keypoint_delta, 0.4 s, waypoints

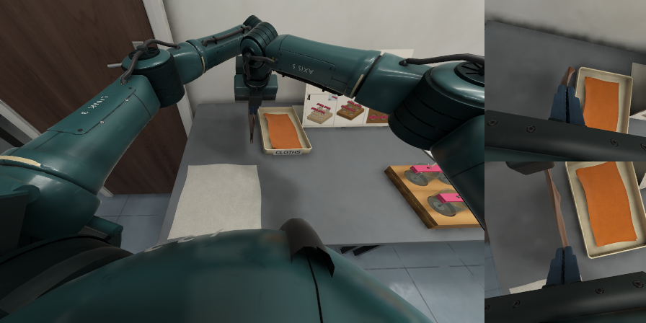R 36 283 471, 0 92 39, 100 0 0, 2. L 33 282 641, -1 88 48, 100 1 0, 2. Base. Head 17 49. Camera 454, 0 75 66, 100 0 0

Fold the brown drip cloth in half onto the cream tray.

R500500500505500500496500500 L500500500496500500505500500 B538438501 E499500
